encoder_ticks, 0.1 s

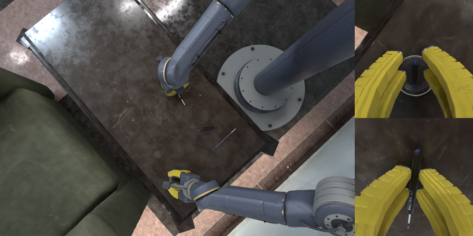R joints 25 -1 -37 49 39 -84 -46, 527 -58 25, 0 0 -100, -98 -18 0, 7. L joints 36 25 -67 41 -122 27 -19, 654 293 32, 44 -20 -87, -41 -91 0, 23. Camera 579 149 982, -2 -9 -100, -95 31 -1
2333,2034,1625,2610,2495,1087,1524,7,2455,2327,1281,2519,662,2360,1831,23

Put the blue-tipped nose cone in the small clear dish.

2333,2034,1625,2610,2495,1087,1524,1,2454,2327,1281,2519,662,2360,1831,22
